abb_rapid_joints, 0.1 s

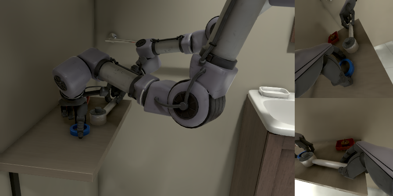R joints 39 -9 37 50 -59 -26, 592 19 20, -30 64 -70, 90 43 0, 14, tips 15 31 124, 21 59 125, 5 62 125, -12 43 56, -28 41 51. L joints 10 7 90 31 -72 -42, 512 245 15, 0 0 -100, -77 64 0, 69, tips 15 -5 124, 24 -89 125, 5 -89 125, -11 -40 66, -27 -37 59. Torso joints 581. Base. Camera -115 749 415, 56 -75 -35, -79 -61 4
T_ROB_R: MoveAbsJ [39.0,-9.3,37.3,50.4,-58.9,-25.8], vmax, fine, tool0;
T_ROB_R: g_MoveTo 14.1;
T_ROB_R: Set_thumb [15.2,31.1,123.6];
T_ROB_R: Set_index [21.5,58.9,124.9];
T_ROB_R: Set_middle [5.0,61.6,125.2];
T_ROB_R: Set_ring [-11.8,42.8,56.0];
T_ROB_R: Set_little [-27.8,40.6,51.0];
T_ROB_L: MoveAbsJ [9.7,6.7,90.2,30.8,-71.6,-41.8], vmax, fine, tool0;
T_ROB_L: g_MoveTo 68.5;
T_ROB_L: Set_thumb [14.9,-5.3,124.1];
T_ROB_L: Set_index [24.3,-88.5,125.2];
T_ROB_L: Set_middle [5.0,-89.1,125.2];
T_ROB_L: Set_ring [-11.3,-40.4,66.0];
T_ROB_L: Set_little [-27.0,-37.4,59.2];
Set_torso [580.6];
Set_base [0.0,0.0,0.0];

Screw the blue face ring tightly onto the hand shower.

T_ROB_R: MoveAbsJ [38.6,-9.3,37.6,50.1,-58.9,-25.8], vmax, fine, tool0;
T_ROB_R: g_MoveTo 0.5;
T_ROB_R: Set_thumb [18.1,62.6,109.7];
T_ROB_R: Set_index [20.5,42.3,117.9];
T_ROB_R: Set_middle [5.0,44.9,117.2];
T_ROB_R: Set_ring [-11.6,42.4,56.0];
T_ROB_R: Set_little [-27.6,40.7,51.0];
T_ROB_L: MoveAbsJ [9.5,6.7,90.4,30.7,-71.5,-41.8], vmax, fine, tool0;
T_ROB_L: g_MoveTo 49.8;
T_ROB_L: Set_thumb [14.9,-16.3,124.1];
T_ROB_L: Set_index [23.3,-78.5,125.2];
T_ROB_L: Set_middle [5.0,-79.1,125.2];
T_ROB_L: Set_ring [-11.4,-40.4,66.1];
T_ROB_L: Set_little [-27.4,-37.2,58.5];
